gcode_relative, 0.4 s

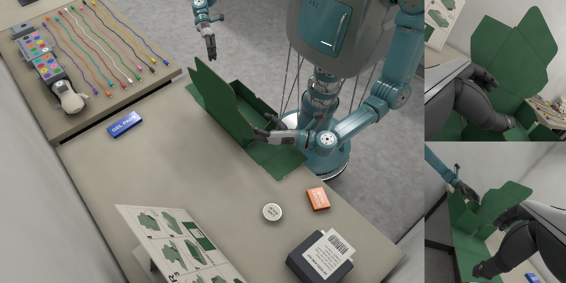R 418 -262 893, 27 53 -81, 38 71 59, 81, tips 15 -1 124, 21 94 125, 4 95 125. L 486 103 887, 3 -100 -8, -99 -2 -14, 63, tips 16 -8 125, 21 -86 125, 4 -87 125. Base. Camera 946 589 1700, -29 -51 -81, -81 58 -8

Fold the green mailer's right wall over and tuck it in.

T1 G91 G1 X0.0 Y0.7 Z0.3 A0.0 B0.0 C0.0 S81.0
T2 G91 G1 X0.0 Y0.0 Z0.0 A0.0 B0.0 C0.0 S54.3
T2 M100 (thumb) 4.3 -5.8 0.5
T2 M100 (index) 0.0 1.3 0.0
T2 M100 (middle) 0.5 0.4 0.1
